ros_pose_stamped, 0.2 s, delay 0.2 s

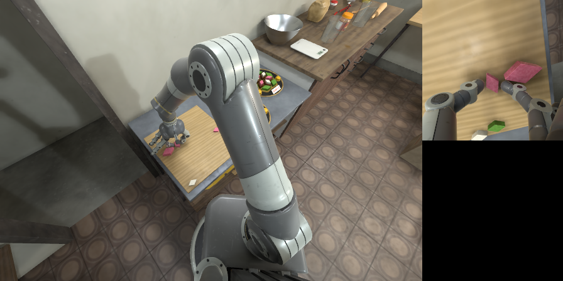R 454 373 41, -1 2 -100, -41 91 2, 29, tips 0 -27 176, 30 125 157, 0 25 178, -30 122 159. Camera 9 162 783, 53 4 -84, 7 -100 0
pose: {position: {x: 0.4537, y: 0.3729, z: 0.0413}, orientation: {x: 0.212, y: -0.977, z: -0.008, w: 0.001}}
gripper: {position: 0.0295}
thumb: {thumb_x: 0.0000, thumb_y: -0.0273, thumb_z: 0.1758}
index: {index_x: 0.0303, index_y: 0.1246, index_z: 0.1568}
middle: {middle_x: 0.0000, middle_y: 0.0254, middle_z: 0.1783}
ring: {ring_x: -0.0303, ring_y: 0.1219, ring_z: 0.1595}

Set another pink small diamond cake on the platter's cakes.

pose: {position: {x: 0.4532, y: 0.3732, z: 0.0374}, orientation: {x: 0.212, y: -0.977, z: -0.009, w: 0.001}}
gripper: {position: 0.0294}
thumb: {thumb_x: 0.0000, thumb_y: -0.0266, thumb_z: 0.1757}
index: {index_x: 0.0303, index_y: 0.1244, index_z: 0.1570}
middle: {middle_x: 0.0000, middle_y: 0.0252, middle_z: 0.1782}
ring: {ring_x: -0.0303, ring_y: 0.1254, ring_z: 0.1561}
